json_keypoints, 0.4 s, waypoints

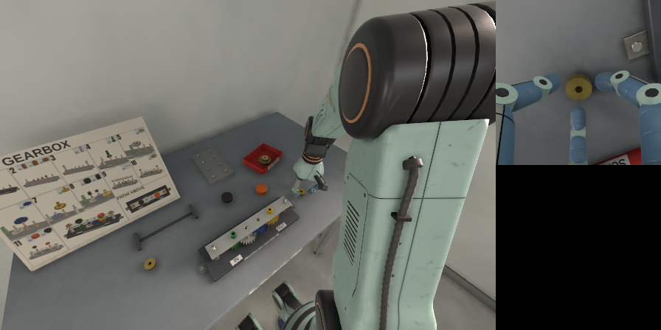R 275 -259 29, 0 0 -100, 81 59 0, 40, tips 0 -28 147, 25 14 147, -25 14 147. Base. Camera 46 161 569, 58 -43 -69, -60 -80 0
{"arm": {"points": [275.5, -258.3, 148.7, 251.1, -276.8, 28.8, 299.7, -240.9, 28.6], "thumb": [0.0, -28.2, 147.0], "index": [24.6, 14.0, 146.7], "middle": [-24.6, 13.8, 146.9]}, "base": [0.0, 0.0, 0.000]}

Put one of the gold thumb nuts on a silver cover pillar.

{"arm": {"points": [276.2, -257.7, 138.0, 251.9, -276.2, 18.1, 300.3, -240.2, 17.9], "thumb": [0.0, -28.2, 147.1], "index": [24.5, 14.7, 147.1], "middle": [-24.9, 13.9, 147.0]}}
